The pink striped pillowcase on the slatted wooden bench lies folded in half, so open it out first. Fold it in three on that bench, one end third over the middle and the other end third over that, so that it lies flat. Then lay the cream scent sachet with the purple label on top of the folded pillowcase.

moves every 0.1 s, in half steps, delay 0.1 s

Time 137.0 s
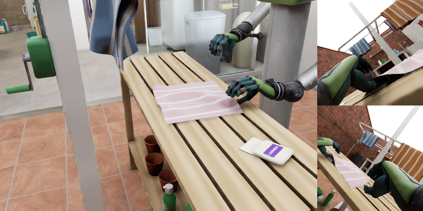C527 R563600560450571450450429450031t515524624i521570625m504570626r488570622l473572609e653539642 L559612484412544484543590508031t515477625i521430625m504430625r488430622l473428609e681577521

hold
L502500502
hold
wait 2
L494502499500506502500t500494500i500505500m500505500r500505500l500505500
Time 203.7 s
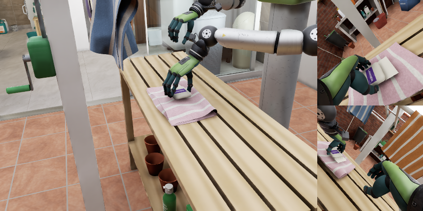C527 R520582569470593479424463446032t515523624i521570625m504570625r488570621l473572609e602556662 L513614502497600499596503529069t515492625i521405627m504411625r487410622l472409609e616563472

L496524507
Lt500492500m500503500
hold
hold
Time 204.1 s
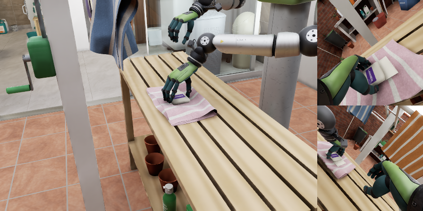C527 R520582569470593479424463446032t515523624i521570625m504570625r488570621l473572609e602556662 L513619503497600499596503529068t515491625i521405627m504411625r487410622l472409609e616564474

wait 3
Lt500496500m500502500r500499500l500499500
Lt500505500i500498499m500497500r500495500l500495498
Lt500513500i500496499m500492500r500491500l500492496
Lt500515500i500495499m500491500r500491500
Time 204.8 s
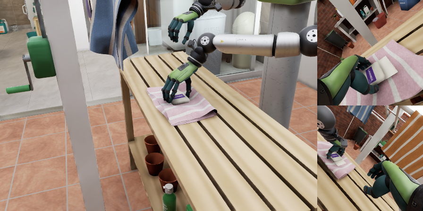C527 R520582569470593479424463446032t515523624i521570625m504570625r488570621l473572609e602556662 L513618503497600499596503529075t515495625i521403626m504407625r487405622l472406608e616564474

Lt500512500l500493497
Li500499500
hold
hold
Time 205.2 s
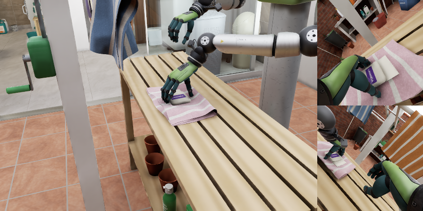C527 R520582569470593479424463446032t515523624i521570625m504570625r488570621l473572609e602556662 L513618503497600499596503529091t515506625i521400626m504400625r487400622l472400605e616564474

hold
L500498500
L500486500e496494491
L500466500
L500448498
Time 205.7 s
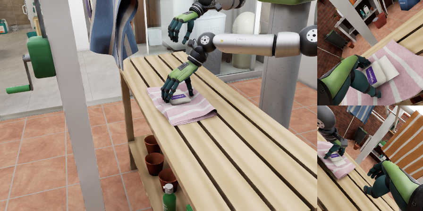C527 R520582569470593479424463446032t515523624i521570625m504570625r488570621l473572609e602556662 L513616503497600499596503529091t515507625i521400626m504400625r487400622l472400604e615563472

L506442493500502502500
L517442479499504504500
L530444464499506506500
L544448446498510508500e555482434
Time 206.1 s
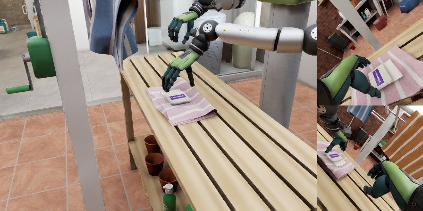C527 R520582569470593478424463446032t515523624i521570625m504570625r488570621l473572609e602556662 L515604500495600498596506527091t515507625i521400626m504400625r487400622l472400604e619561466

L553456436499512512500e571478427
L558460431499512512500
L559462433497512512500
L558462431497512512500
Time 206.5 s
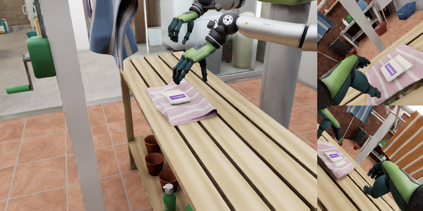C527 R520582569470593478424463446032t515523624i521570625m504570625r488570621l473572609e602556662 L526594486486599498597514519091t515507625i521400626m504400625r487400622l472400604e636556451

L558464431499514512500
L558462429499514512500e588446443
L558462431497512512500e587438447
L556462430497512514500
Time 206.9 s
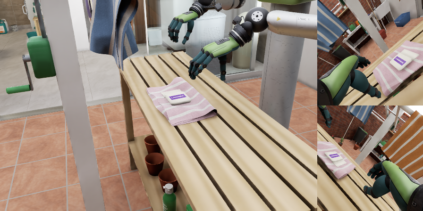C527 R520582569470593478424463446032t515523624i521570625m504570625r488570621l473572609e602556662 L539586471477597499597523509091t515507625i521400626m504400625r487400622l472400604e655545438

L558462431499512512500
L543472450500510508500
L519488478
L503500497
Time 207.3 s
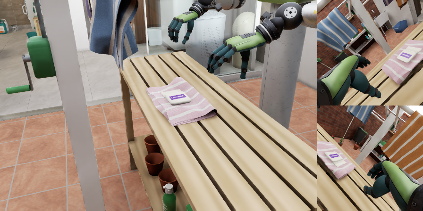C527 R520582569470593478424463446032t515523624i521570625m504570625r488570621l473572609e602556662 L549579459469595500595531501092t515507625i521400626m504400625r487400622l472400604e668534433

hold
hold
hold
hold
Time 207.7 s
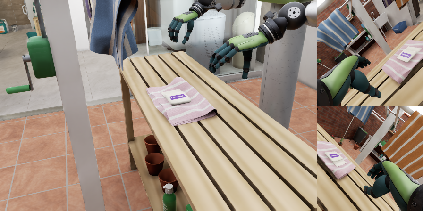C527 R520582569470593479424463446032t515523624i521570625m504570625r488570621l473572609e602556662 L549579459469595500595531501092t515507625i521400626m504400625r487400622l472400604e668534433

hold
hold
hold
hold
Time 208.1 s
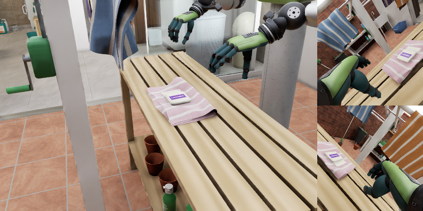C527 R520582569470593479424463446032t515523624i521570625m504570625r488570621l473572609e602556662 L549579459469595500595531501092t515507625i521400626m504400625r487400622l472400604e668534433

done
